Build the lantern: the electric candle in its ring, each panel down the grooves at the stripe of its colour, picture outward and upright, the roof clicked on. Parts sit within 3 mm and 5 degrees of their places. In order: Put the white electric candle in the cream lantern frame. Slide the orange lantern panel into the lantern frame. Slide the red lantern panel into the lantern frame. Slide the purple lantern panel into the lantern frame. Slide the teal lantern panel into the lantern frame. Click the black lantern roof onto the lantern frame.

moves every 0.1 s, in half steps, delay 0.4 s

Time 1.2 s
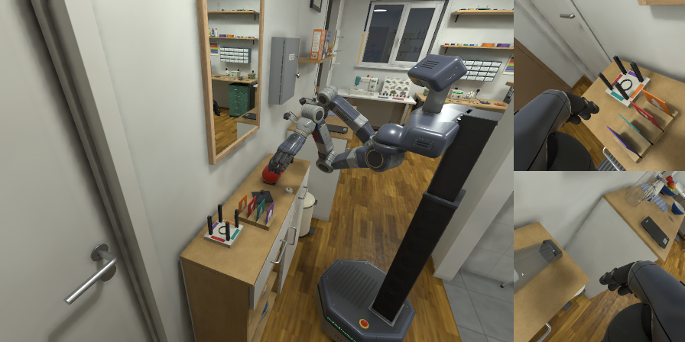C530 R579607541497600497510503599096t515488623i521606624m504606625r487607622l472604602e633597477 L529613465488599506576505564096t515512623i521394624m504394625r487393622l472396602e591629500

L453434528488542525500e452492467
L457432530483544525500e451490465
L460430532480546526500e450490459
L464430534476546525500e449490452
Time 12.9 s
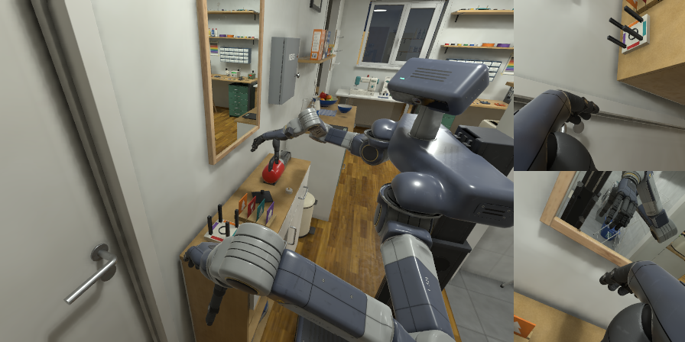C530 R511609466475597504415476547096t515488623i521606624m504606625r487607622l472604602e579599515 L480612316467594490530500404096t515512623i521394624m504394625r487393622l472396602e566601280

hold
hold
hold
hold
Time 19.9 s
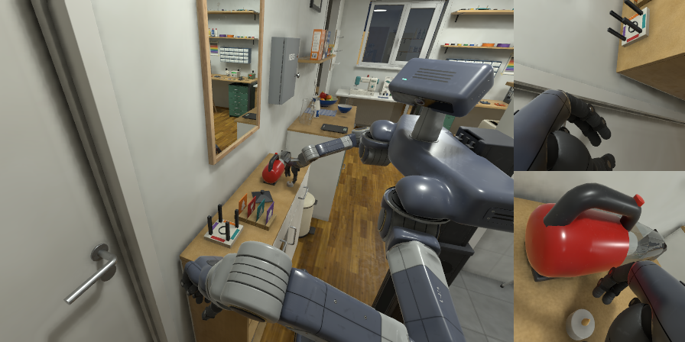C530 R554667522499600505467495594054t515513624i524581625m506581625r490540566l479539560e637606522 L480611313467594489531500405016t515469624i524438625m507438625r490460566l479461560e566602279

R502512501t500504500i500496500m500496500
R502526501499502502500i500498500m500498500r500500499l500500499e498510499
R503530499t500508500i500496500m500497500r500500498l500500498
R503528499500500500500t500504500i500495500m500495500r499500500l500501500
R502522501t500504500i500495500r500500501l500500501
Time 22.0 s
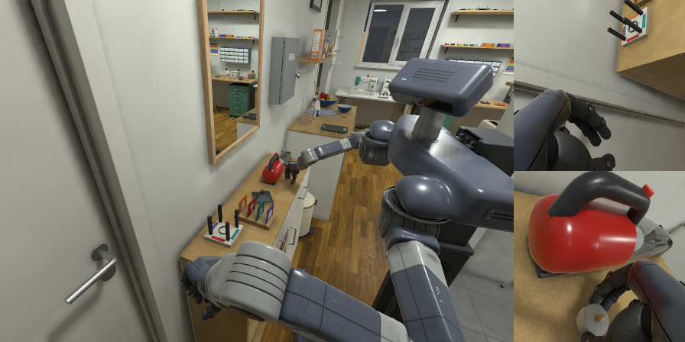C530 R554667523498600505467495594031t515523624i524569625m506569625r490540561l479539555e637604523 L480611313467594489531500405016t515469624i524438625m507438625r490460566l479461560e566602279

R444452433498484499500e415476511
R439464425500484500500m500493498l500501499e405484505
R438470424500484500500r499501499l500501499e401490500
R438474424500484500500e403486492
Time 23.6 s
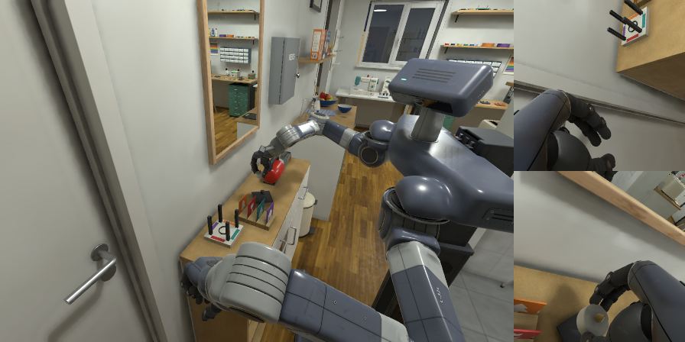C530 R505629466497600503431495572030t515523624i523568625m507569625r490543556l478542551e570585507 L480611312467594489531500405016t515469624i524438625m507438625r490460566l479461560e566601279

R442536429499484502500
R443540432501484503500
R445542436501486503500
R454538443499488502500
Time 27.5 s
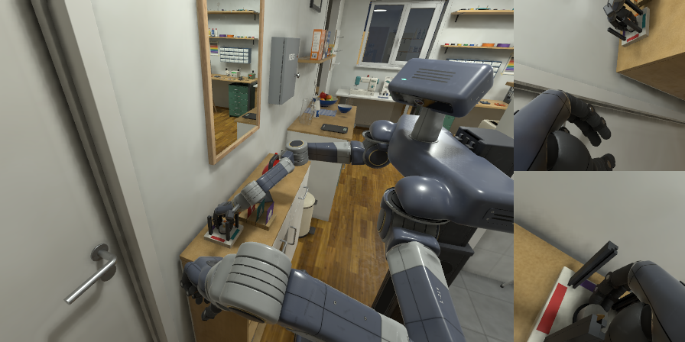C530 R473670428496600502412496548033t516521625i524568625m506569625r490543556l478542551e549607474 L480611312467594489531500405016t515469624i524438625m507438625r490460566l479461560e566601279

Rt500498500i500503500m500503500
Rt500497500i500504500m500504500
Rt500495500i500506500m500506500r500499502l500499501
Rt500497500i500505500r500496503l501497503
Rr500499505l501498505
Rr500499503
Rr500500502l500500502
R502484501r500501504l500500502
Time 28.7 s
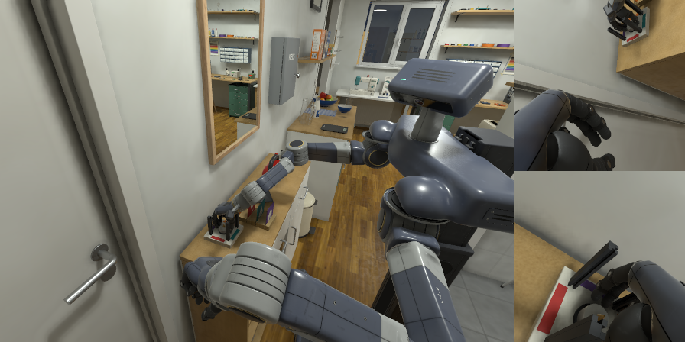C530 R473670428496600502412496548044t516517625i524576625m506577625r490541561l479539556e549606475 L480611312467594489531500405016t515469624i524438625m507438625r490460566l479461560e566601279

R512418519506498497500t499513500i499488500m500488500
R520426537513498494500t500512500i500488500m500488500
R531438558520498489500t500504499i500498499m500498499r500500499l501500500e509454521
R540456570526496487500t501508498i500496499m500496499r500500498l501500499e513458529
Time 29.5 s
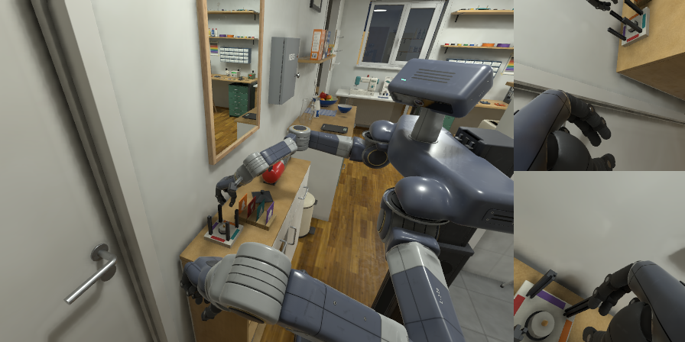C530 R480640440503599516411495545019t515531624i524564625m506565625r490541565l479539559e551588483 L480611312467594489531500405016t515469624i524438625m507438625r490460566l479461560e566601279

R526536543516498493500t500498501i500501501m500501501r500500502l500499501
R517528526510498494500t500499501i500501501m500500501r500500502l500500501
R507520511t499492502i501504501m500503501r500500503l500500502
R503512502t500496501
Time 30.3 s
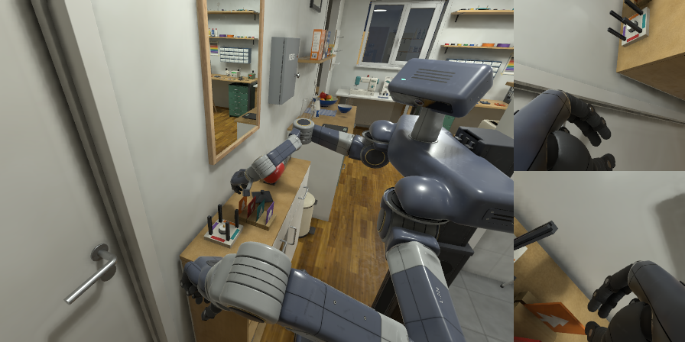C530 R491649460515591540409496542015t515532624i524562625m506562625r490540566l479539559e555589490 L480611312467594489531500405016t515469624i524438625m507438625r490460566l479461560e566601279

hold
R502512501
R502526501
R503530502
R503528502t500505500i500497501m500495500e495510493
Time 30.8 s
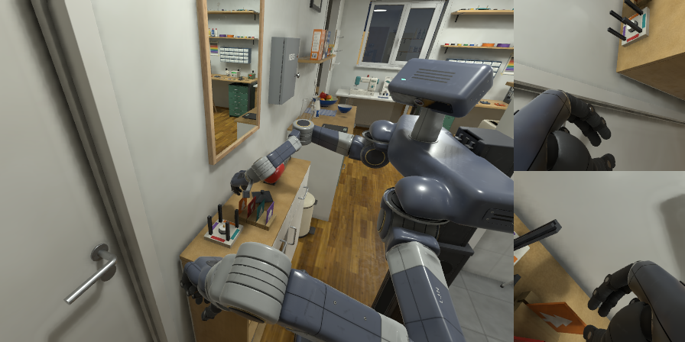C530 R491650460515591540409496542017t515531625i524562625m506563626r490540566l479539559e555589490 L480611312467594489531500405016t515469624i524438625m507438625r490460566l479461560e566601279

R503522502t500506500i500496501
R503512499t500506500i500495500m500494500
R503506502t500506500i500493500m500494500
Rt500505500i500493500m500494500
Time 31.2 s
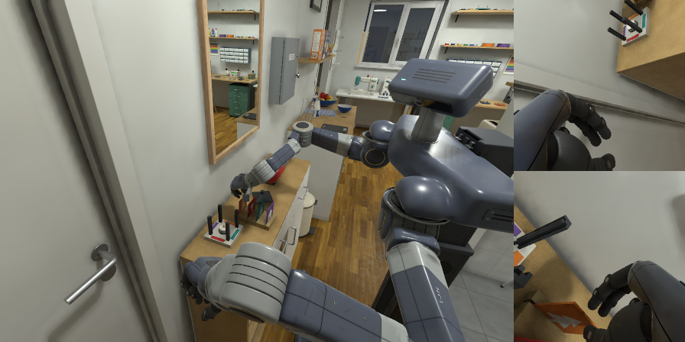C530 R491655460515591540409496542016t515531625i524562625m506563626r490540566l479539559e555592490 L480611312467594489531500405016t515469624i524438625m507438625r490460566l479461560e566601279

Rt500505499i500493499m500494499
Rt500505498i499497498m500498498r500500499
R502496501t501510496i498497498m500497498r500500497l500500498
R502478501t501512496i498497498m500497498l501500497
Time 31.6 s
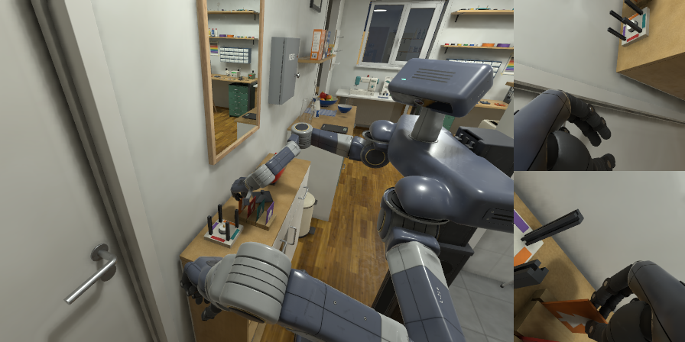C530 R491658459514591540409496542001t515539625i524555626m506554626r490540566l479539559e554593490 L480611312467594489531500405016t515469624i524438625m507438625r490460566l479461560e566601279

R501456498500496500500t501510497m500496498r500500497
R500448493496484500500t501508497r500500497l501501497
R497450489491474499500r500500497
R495452485489468498500r500500497l500500498e520470525
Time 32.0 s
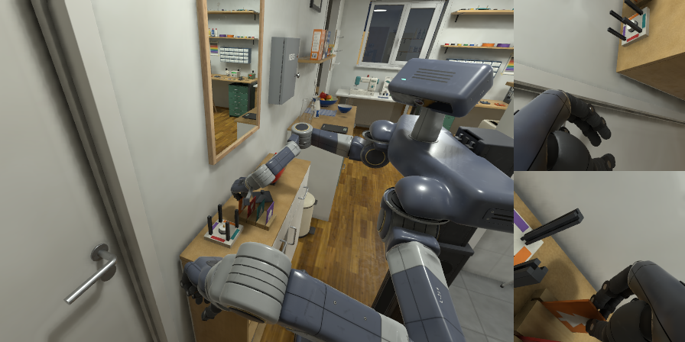C530 R491657459515591540409496542000t515540624i524554626m506554625r490540564l479539558e555592490 L480611312467594489531500405016t515469624i524438625m507438625r490460566l479461560e566601279

R493454484491464499500t501507498r500500497l500500498
R493454484491464499500l500500498
R493454484491464499500
R495456485492464502500t500507498r499501499l500501499
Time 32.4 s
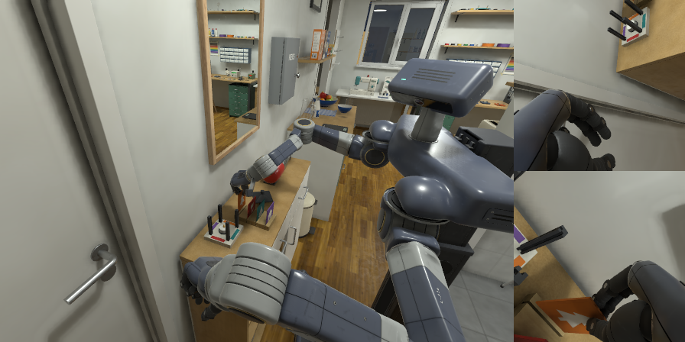C530 R490647457509592538404498529000t515540624i523554626m507554625r491540561l479540555e558586494 L480611312467594489531500405016t515469624i524438625m507438625r490460566l479461560e566601279

R495460485492464502500
R495464485495464501500i500497499r500502499e516492516
R493468484496464502500m499497498
R493472484496462502500
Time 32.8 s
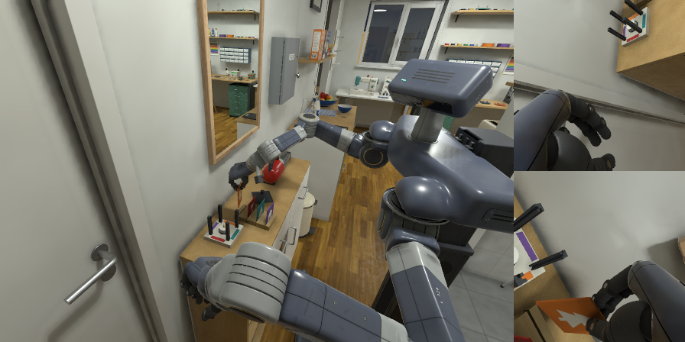C530 R487637453500594533400500501000t515540624i523554625m507554625r491540558l479540553e563584500 L480611312467594489531500405016t515469624i524438625m507438625r490460566l479461560e566601279

R495478485496462502500
R495482485498464503500
R494486487498464503500
R493492484500464504500e502512504
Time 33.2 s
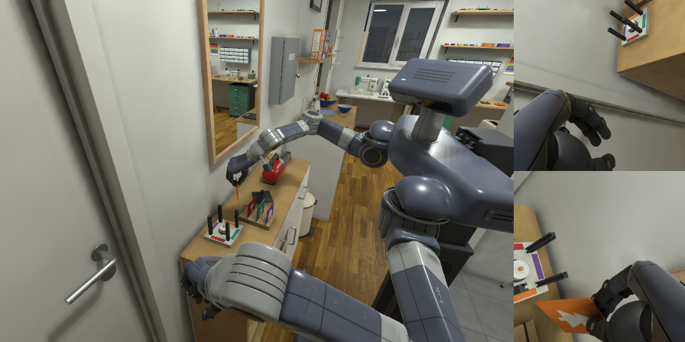C530 R485629449490595528404498473000t515540624i524554626m506554625r490542557l479541552e566583504 L480611312467594489531500405016t515469624i524438625m507438625r490460566l479461560e566601279

R494496483501464505500
R495500485501464505500
R495504485501462505500
R495506485503462506500
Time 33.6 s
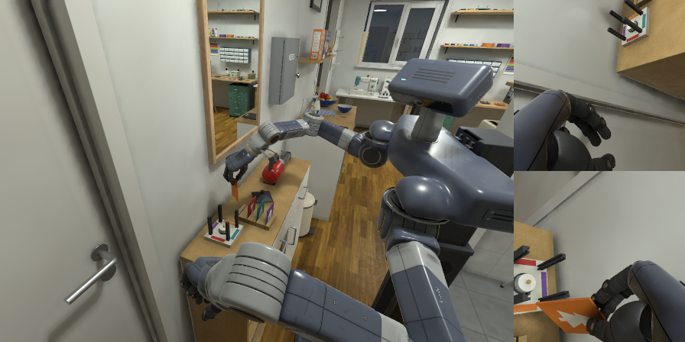C530 R482626445479595522417495444000t515540624i524554626m506554625r490542557l479541552e568586505 L480611312467594489531500405016t515469624i524438625m507438625r490460566l479461560e566601279

R493506484505464507500
R493506484504466509500e494522494
R495508485505468507500e492518491
R497506489506474506500e490514489
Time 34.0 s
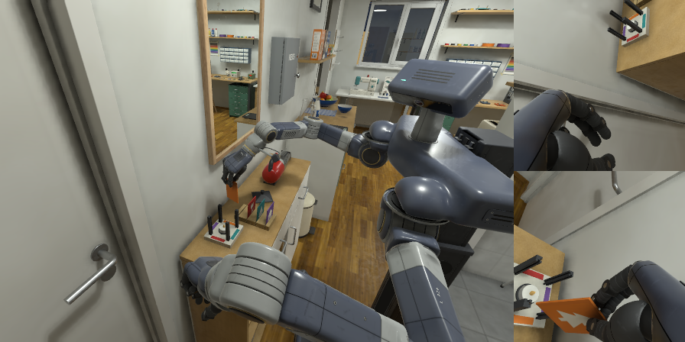C530 R480626441471594517434493425000t515540624i524554626m506554625r490542557l479541552e567592505 L480611312467594489531500405016t515469624i524438625m507438625r490460566l479461560e566601279

R498506492504480505500
R500510496502486504500
R501510498
hold
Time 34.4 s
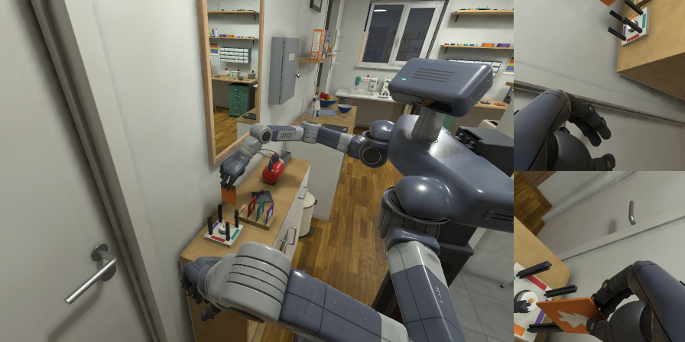C530 R478628437461591512458494410000t515540624i524554626m506554625r490542557l479541552e566595504 L480611312467594489531500405016t515469624i524438625m507438625r490460566l479461560e566601279

R503502502
hold
hold
hold
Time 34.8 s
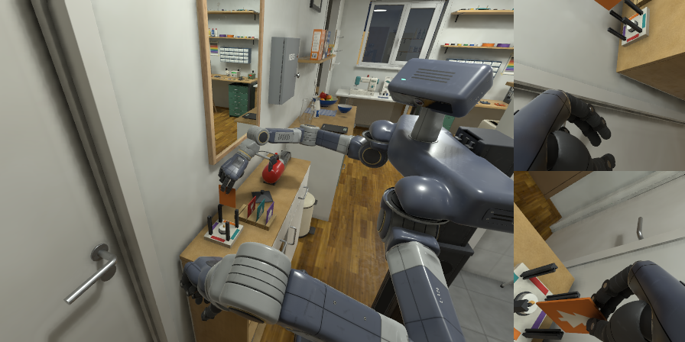C530 R477630436459591511463494407000t515540624i524554626m506554625r490542557l479541552e565598503 L480611312467594489531500405016t515469624i524438625m507438625r490460566l479461560e566601279

R502504504502496501500
R504510505504496500500
R505512503
R504510500
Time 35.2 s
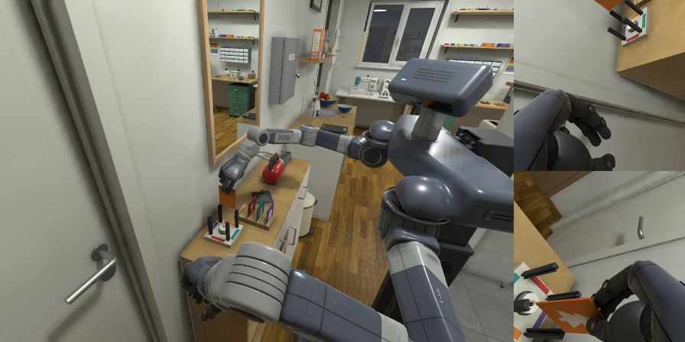C530 R477630436459591511464494407000t515540624i524554626m506554625r490542557l479541552e565598503 L480611312467594489531500405016t515469624i524438625m507438625r490460566l479461560e566601279

R502510501
R502508501
R503506502
R503502502
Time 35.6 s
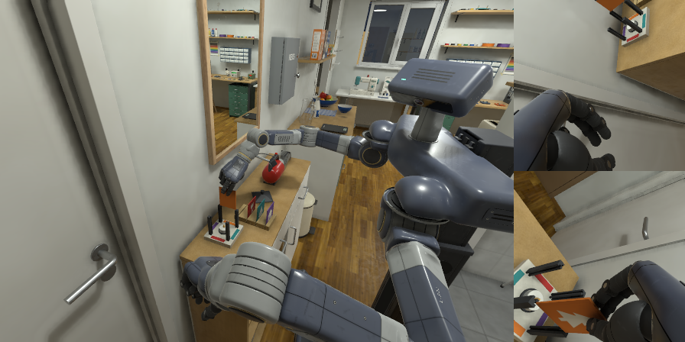C530 R477633437459590512465496406000t515540624i524554626m506554625r490542557l479541552e565599503 L480611312467594489531500405016t515469624i524438625m507438625r490460566l479461560e566601279

hold
hold
R502522501
R502546501e501518498
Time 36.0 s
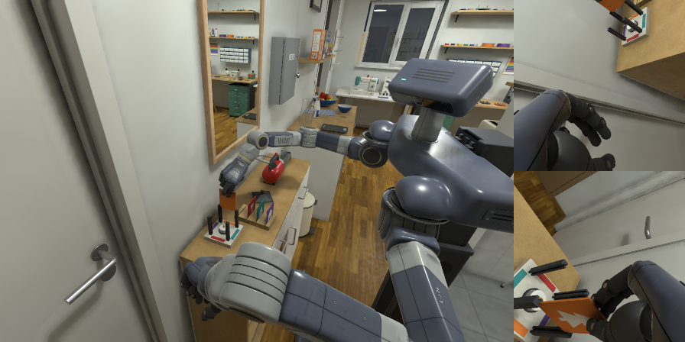C530 R477635437459590512465496406000t515540624i524554626m506554625r490542557l479541552e565600503 L480611312467594489531500405016t515469624i524438625m507438625r490460566l479461560e566601279

R503556502
R503556502
R503556502
R502550501t501506498i499498499m500498499
R502538501t500502500i500499500m500499500
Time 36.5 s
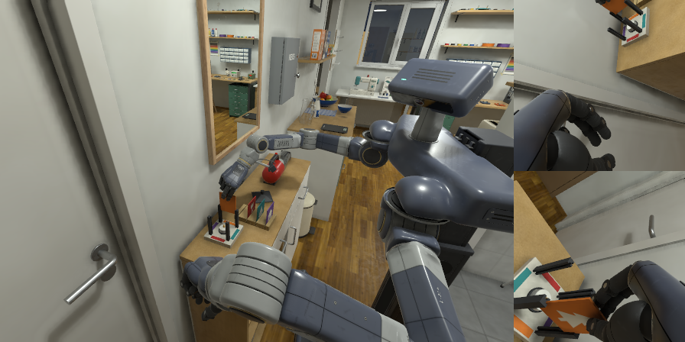C530 R477643437459590512465496406000t515540624i524554626m506554625r490542557l479541552e566604503 L480611312467594489531500405016t515469624i524438625m507438625r490460566l479461560e566601279

R502524501t500499500i500501500m500501500
R503510502t500498500i500502500m500502500
Rt500497500i500503500m500503500
Rt500496500i500504500m500504500
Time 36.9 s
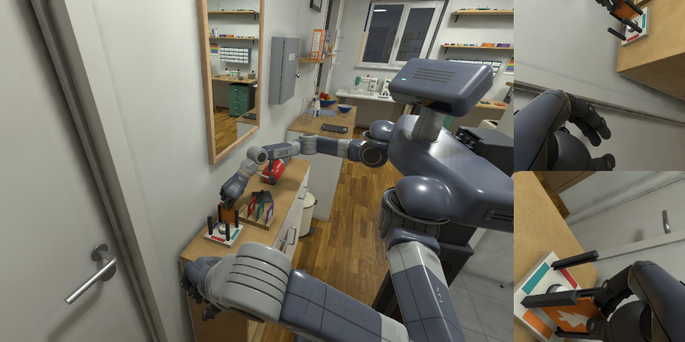C530 R477653437459590512465496406000t515540624i524555626m506555625r490542557l479541552e567610502 L480611312467594489531500405016t515469624i524438625m507438625r490460566l479461560e566601279

Rt500493500i500506500m500505500r500499504l500499503
Ri500504500m500504500
hold
Rt500499500r500500502l501498503
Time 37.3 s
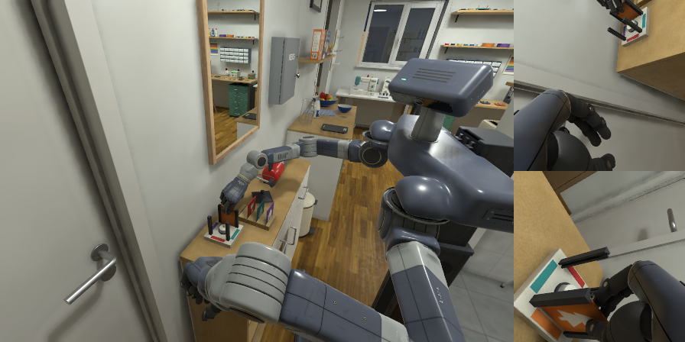C530 R477656437459590512465496406007t515537625i524558626m506558625r490542557l479541552e567611502 L480611312467594489531500405016t515469624i524438625m507438625r490460566l479461560e566601279

R502494501r499500502l501498503 L503500506
R502470501e495480501 L506506529500496500500
R505444503r500500502e496464507 L511512557500490500500
R517430522500502500500r500500502l500501501 L515516581500488500500
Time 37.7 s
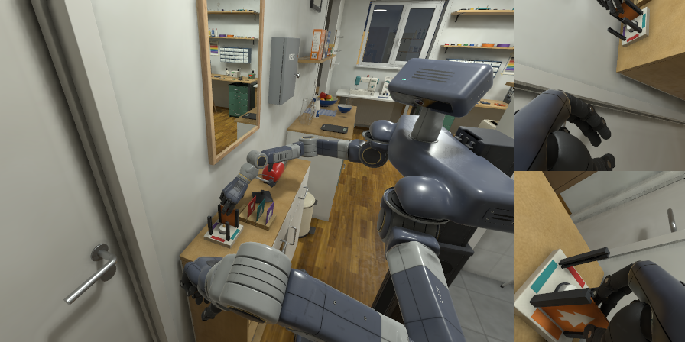C530 R477655437459590512465496406016t515531625i524562626m506562625r491541561l478540555e567611502 L480611312467594489531500405016t515469624i524438625m507438625r490460566l479461560e566601279

R530426543498508499500r500500502 L517520593500486500500
R544436560497512501500r500500502l500501501 L516522600500484500500e483502506
R553448572497514501500l500500501e561478550 L517522602500484500500e474494508
R554452578497514501500r500499501l500500501e567482548 L518522601501484503500e471492511
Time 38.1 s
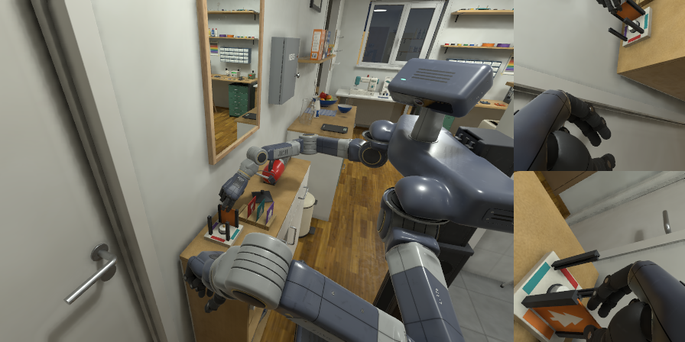C530 R478647437459590512465496406016t515531625i524562626m506562625r490541564l479538558e568605505 L481614321468594488535500407016t515469624i524438625m507438625r490460566l479461560e566603279

R554452578497514501500e570484543 L517522598501484503500e460488516
R555454576496516500500e573490538 L515524597500484500500e447484523
R555454576497516501500e573490533 L514524599500484500500e438480531
R555456576497514501500e574488527 L516522600501484503500e430478540
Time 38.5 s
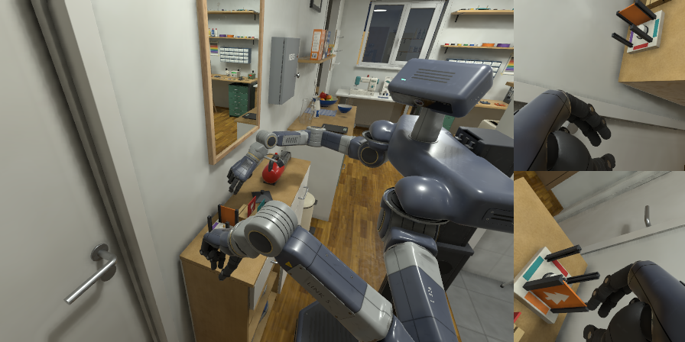C530 R489632454459590514455494411016t515531625i524562626m506562625r490541566l479539559e581600515 L485620345469594483548500412016t515469624i524438625m507438625r490460566l479461560e561602281

R557454577497514501500e573488522 L516522600501484503500
R557452577497514501500e573492517 L516522600499484502500
R555454576497516501500e566492510 L517522598499484502500
R554456578497516501500e568492507 L517524598501486503500
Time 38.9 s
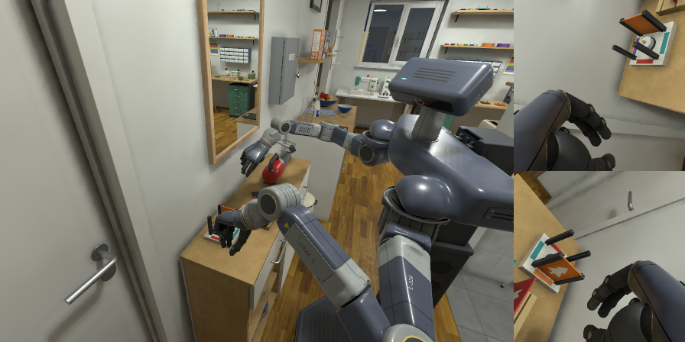C530 R500624468460590516446492416016t515531625i524562626m506562625r490540566l479539560e598598523 L488625364471594479557499418016t515469624i524438625m507438625r490460566l479461560e548598288

R553454575497514501500 L515524597501484503500
R552456570497514501500 L515524597501484503500
R546462564498512499500 L515524597501484503500
R538468550500510500500e538492499 L515522597499484502500
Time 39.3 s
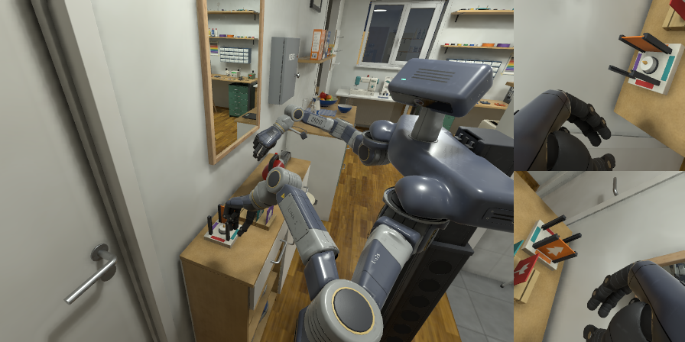C530 R513612488461590519436489424016t515531625i524562626m506562625r490540566l479539560e615596526 L491631389473593475567500426016t515469624i524438625m507438625r490460566l479461560e530593305

R527476534500508500500e526488499 L515524597499486502500e469498621
R513486517500504500500 L515524597500486504500
R505496503 L514522596500484504500
L516524595498484503500
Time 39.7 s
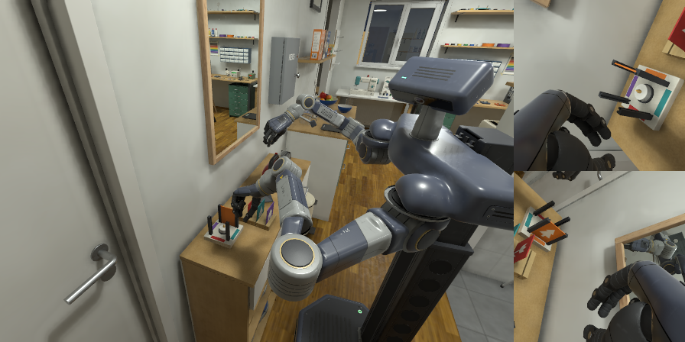C530 R523604501462590521430487430016t515531625i524562626m506562625r490540566l479539560e626595525 L494636408474592472575501434016t515469624i524438625m507438625r490460566l479461560e518594330

L516524595500486504500e514506619
L515522590500488504500e523506608
L514518582501488503500e529510598
L513520565501490503500e528508579
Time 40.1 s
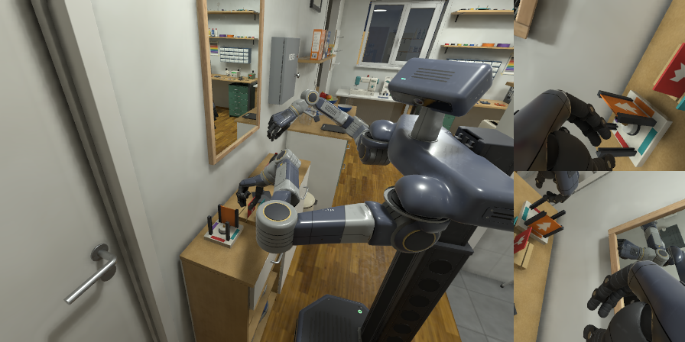C530 R525602505463590522428487432016t515531625i524562626m506562625r490540566l479539560e628595525 L498642433476591467584502445016t515469624i524438625m507438625r490460566l479461560e516596358

L509520544501494503500
L503514523501496503500
R500496496 L501512505
L501510498
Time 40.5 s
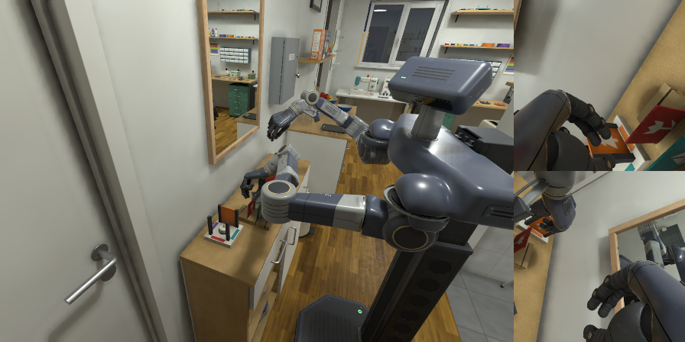C530 R525603505463590522428487432016t515531625i524562626m506562625r490540566l479539560e628595525 L500646450478591464588503453016t515469624i524438625m507438625r490460566l479461560e522597380

hold
L502500497
hold
hold
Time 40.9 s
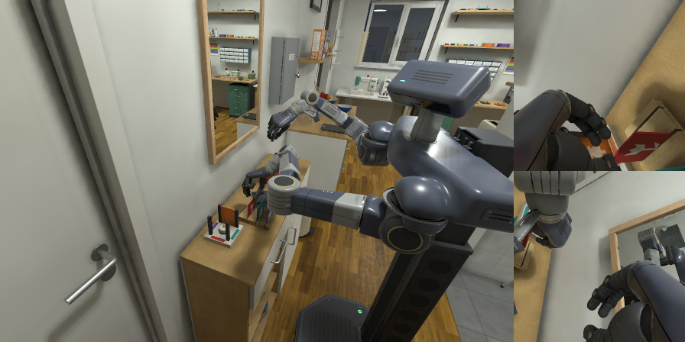C530 R525602505463590522428487432016t515531625i524562626m506562625r490540566l479539560e627595525 L501650455478590463589504455016t515469624i524438625m507438625r490460566l479461560e524599384

hold
hold
hold
R501498494 L500498496
R500498493
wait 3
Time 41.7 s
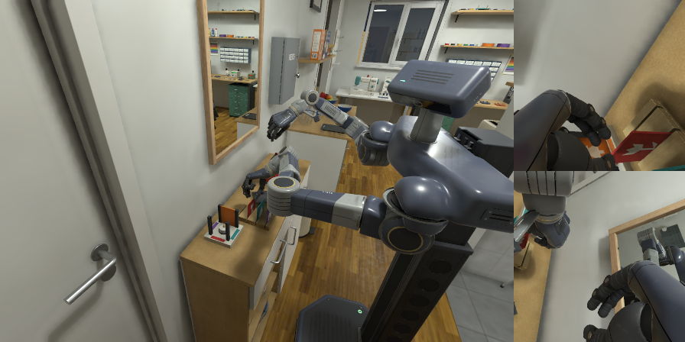C530 R525602505463590522428487432016t515531625i524562626m506562625r490540566l479539560e627595525 L501650455477590464589504455016t515469624i524438625m507438625r490460566l479461560e523599383

L502512497
L502526497501500498500
L499530497
L499528497t500496500i500504500m500505500
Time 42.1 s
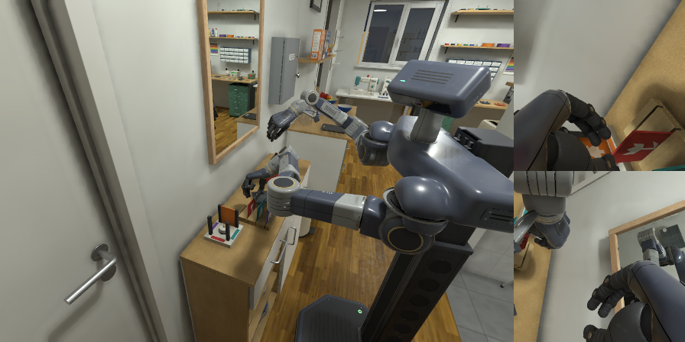C530 R525602504463590522428487432016t515531625i524562626m506562625r490540566l479539560e627595525 L501650455477590464589504455016t515469624i524438625m507438625r490460566l479461560e523599383

L501520498t500495500i500505500
L504512498t500495500i500505500m500506500
L502506497t500495500i500505500m500506500
Lt500496500i500505500m500506500
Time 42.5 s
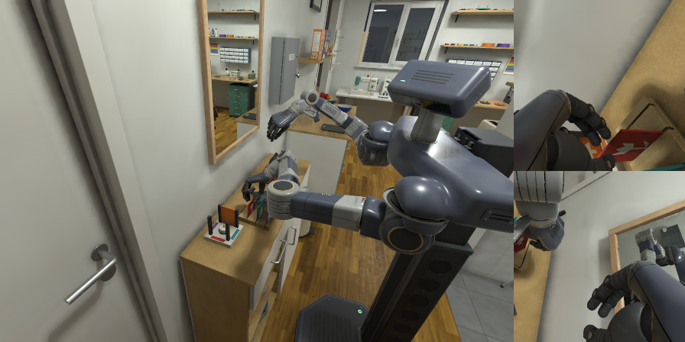C530 R525602504463590522428487432016t515531625i524562626m506562625r490540566l479539560e627595525 L501657455478591464589503455012t515467624i524440625m507441626r490460566l479461560e524602383

Lt500496500i500505500
Lt500498499i500501500m500502499
L502494497t501493497i499502498m499503497r500500498l500500498
L502476497502502501500t501489496i499503498m499504497r500500497l501500497
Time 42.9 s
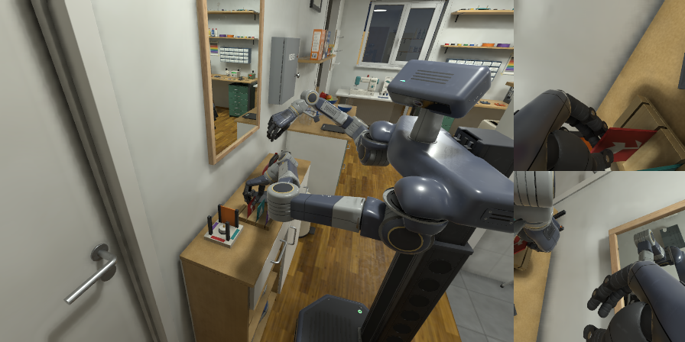C530 R525602504463590522428487432016t515531625i524562626m506562625r490540566l479539560e627595525 L501658455478591464589503455001t515462625i524446626m507447626r490460566l479461560e524604383

L499456495502504501500t501491497r500500497e493474492
L491442483502514497500r500500497l501499497e482466467
L483434474504528493500t500493498r500500497e472468440
L476432465505534491500r500500497l500500498e471472418
